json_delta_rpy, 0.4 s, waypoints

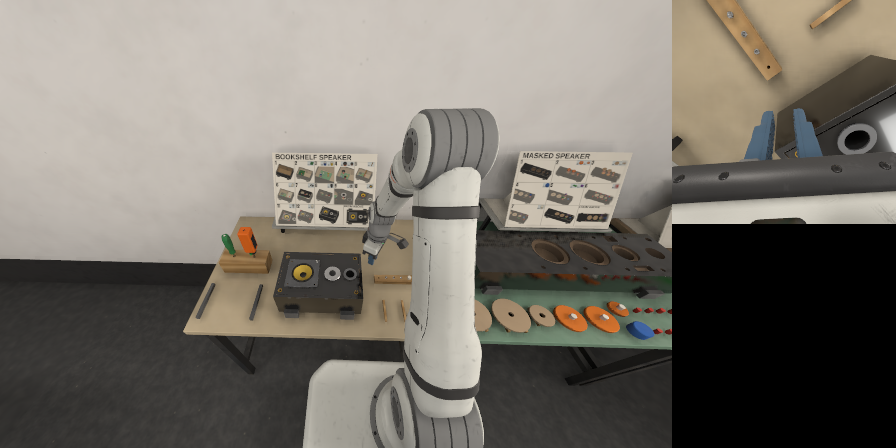R 509 36 151, 0 1 -100, -87 49 0, 20. Base. Head 2 44. Camera 5 153 816, 72 3 -70, 4 -100 0

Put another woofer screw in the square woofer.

{"arm": {"position": {"x": 3.3, "y": -64.4, "z": -63.4}, "rotation": {"roll": -0.5, "pitch": 0.0, "yaw": -0.5}}, "base": {"forward": 0.1, "left": 0.1, "turn_left": 0.0}}
